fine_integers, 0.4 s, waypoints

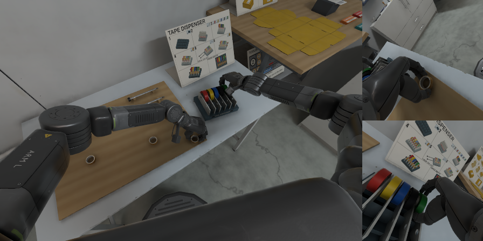R 590 -373 75, 25 2 -97, 96 13 25, 54, tips 16 12 124, 24 80 125, 7 80 125, -10 43 56, -22 42 51. L 374 -157 23, 0 0 -100, 18 98 0, 31, tips 15 -20 124, 24 -67 125, 6 -65 125, -10 -40 64, -21 -39 58. Base. Head -13 56. Camera 65 -19 678, 53 -12 -84, -22 -97 0
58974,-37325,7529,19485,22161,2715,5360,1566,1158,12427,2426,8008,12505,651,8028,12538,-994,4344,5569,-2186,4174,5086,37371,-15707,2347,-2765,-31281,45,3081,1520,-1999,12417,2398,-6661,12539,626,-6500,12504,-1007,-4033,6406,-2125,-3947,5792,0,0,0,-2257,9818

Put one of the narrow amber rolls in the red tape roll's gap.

58980,-37403,7263,19487,22162,2718,5243,1560,1047,12429,2419,8114,12513,634,8131,12539,-1006,4371,5550,-2135,4130,5122,37405,-15540,3733,-2782,-31285,-19,1581,1600,-3785,12076,2298,-5761,12339,602,-5774,12225,-1007,-4033,6106,-2072,-3947,5447,-1,7,1,-2247,9820
